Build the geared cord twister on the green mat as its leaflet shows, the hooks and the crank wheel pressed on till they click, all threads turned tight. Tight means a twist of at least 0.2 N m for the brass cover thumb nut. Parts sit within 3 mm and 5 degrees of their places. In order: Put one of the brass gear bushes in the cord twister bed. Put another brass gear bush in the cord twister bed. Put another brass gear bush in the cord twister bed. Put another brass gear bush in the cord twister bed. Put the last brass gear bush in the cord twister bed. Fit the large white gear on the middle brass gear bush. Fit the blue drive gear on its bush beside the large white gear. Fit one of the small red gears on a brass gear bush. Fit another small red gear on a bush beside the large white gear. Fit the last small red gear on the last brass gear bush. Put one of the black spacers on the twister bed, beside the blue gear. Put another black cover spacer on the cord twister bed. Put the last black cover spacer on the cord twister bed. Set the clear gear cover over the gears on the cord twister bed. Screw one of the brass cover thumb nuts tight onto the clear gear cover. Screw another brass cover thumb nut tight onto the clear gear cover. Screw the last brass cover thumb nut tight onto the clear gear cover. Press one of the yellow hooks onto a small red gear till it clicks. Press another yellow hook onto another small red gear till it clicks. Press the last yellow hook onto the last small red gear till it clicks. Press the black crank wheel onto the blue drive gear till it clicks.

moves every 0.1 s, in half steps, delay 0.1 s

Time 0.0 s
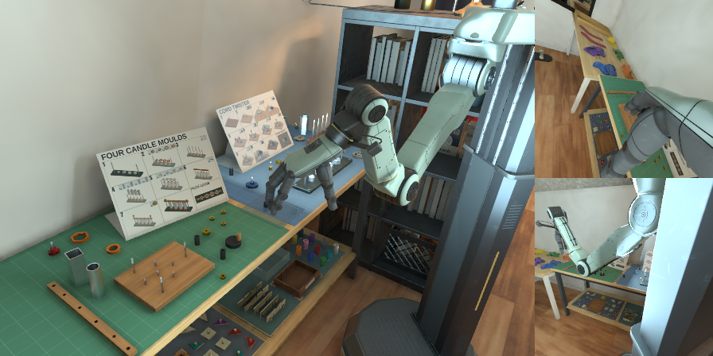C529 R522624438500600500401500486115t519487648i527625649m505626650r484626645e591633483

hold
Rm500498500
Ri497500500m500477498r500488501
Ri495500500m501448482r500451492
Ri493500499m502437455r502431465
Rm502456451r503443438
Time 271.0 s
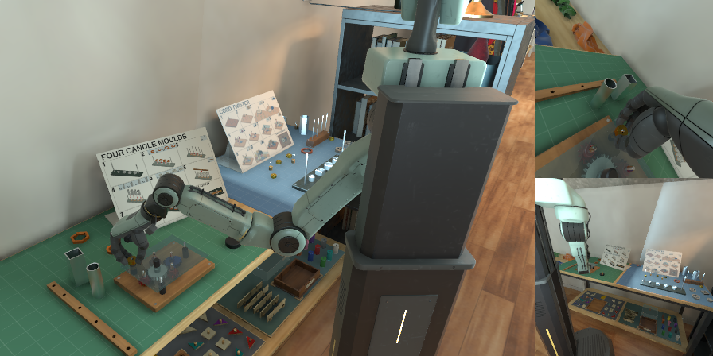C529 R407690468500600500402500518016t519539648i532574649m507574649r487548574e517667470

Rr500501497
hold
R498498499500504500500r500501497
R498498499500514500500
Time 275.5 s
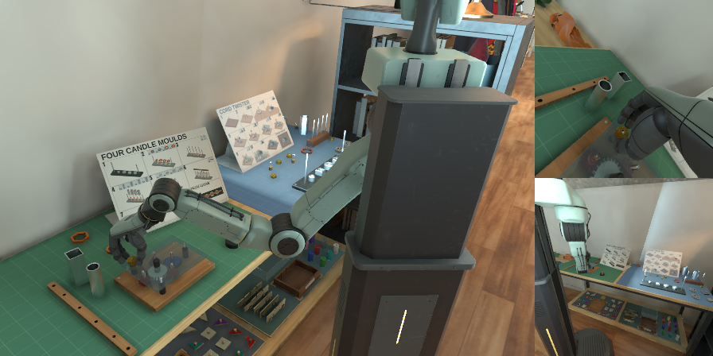C529 R407690467500600501404500527029t518533649i531581650m509583650r487548578e516666468

Rm500498500r500500501
hold
Ri500499500m500499500
R502500501t500503500i500496500m500495500
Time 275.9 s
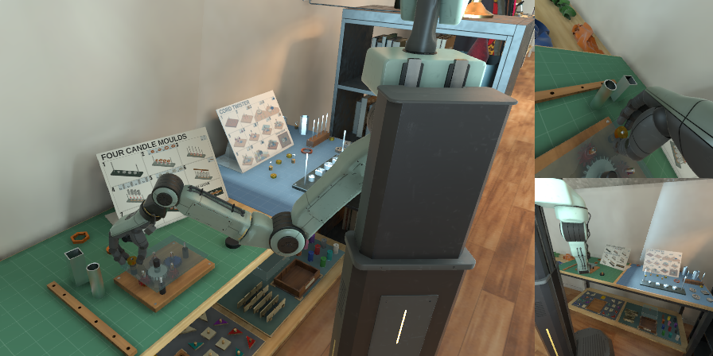C529 R407690468500600500402500518027t519533649i530579650m508579650r487548580e516667469

Rt500504500i500495500m500494500
Rt500504500i500495500m500494500
Rt500499500i500495500m500500499
Rt501510497i499496498m500494497r500500499
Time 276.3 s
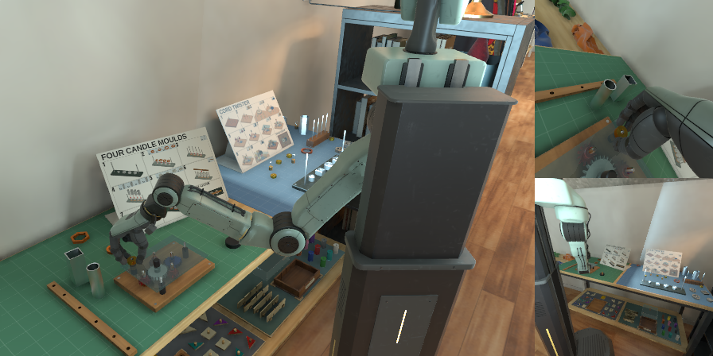C529 R407690468499600500402499518021t519535649i531575650m508575651r487548580e517667469

Rt503525492i498490496m499487494r500500497
Rt504533488i498486494m499483493r500500496
Rt503526491i498488496m499486494r500500496
Rt502525491r500500497
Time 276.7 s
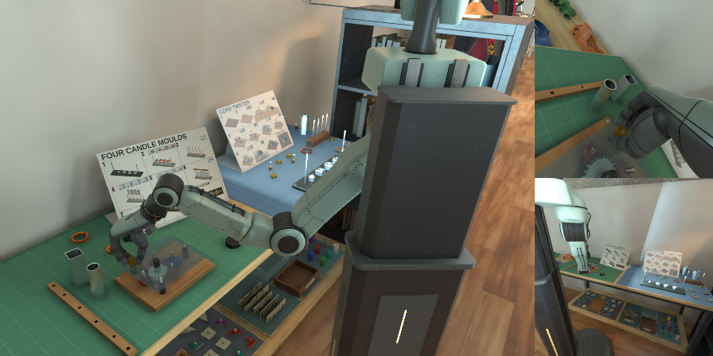C529 R407690468500600500402500518017t520537648i531573649m508574650r487548577e517667469

Rr500500497
Rr500500497
Rr500501497
Rr500501497
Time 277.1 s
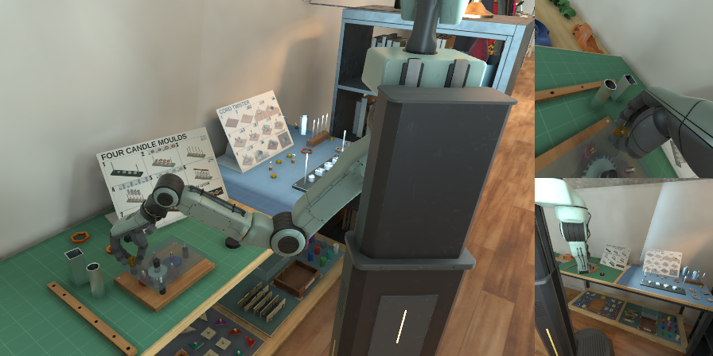C529 R407690468500600500402500518017t520538648i530573649m508574650r487549573e517667469

R500498500500508500500
R500498500500518500500t501525491r500501497
R500498500500524500500
R500498500500524500500
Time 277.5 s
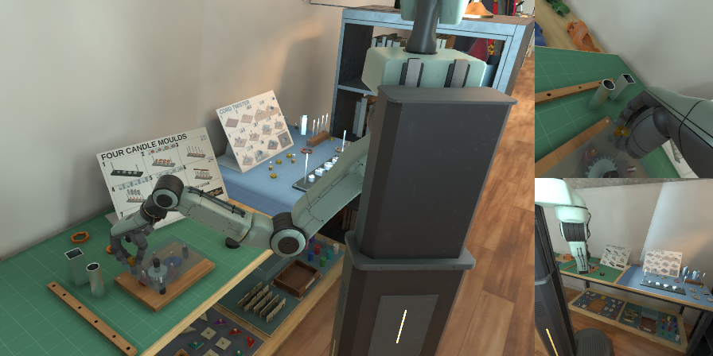C529 R407690468500600500403500524017t519538648i530573649m508574650r487550569e516667468

R500498500500524500500t504525491r500502499
R500498500500526500500t505526491
R500498500500526500500t507530489i498487495m499484493
R502498501500524500500t508533487i498485495m499482492
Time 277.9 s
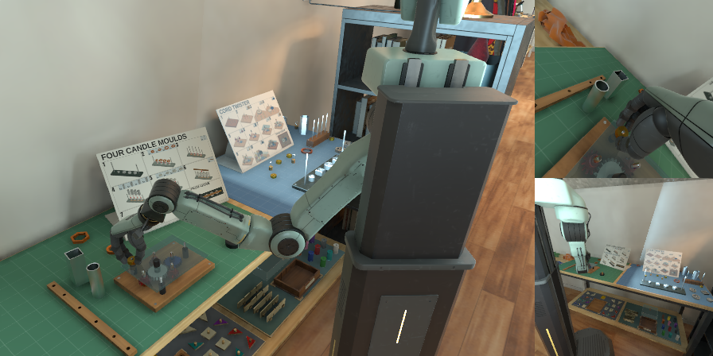C529 R407690467499600500409500542016t516538648i530572649m508575650r487552567e515666466

R500498500500524500500t509535485i497484494m499480491
R500498500501526498500t510535485
R502498501501526498500t512535485
R502498501502526501500
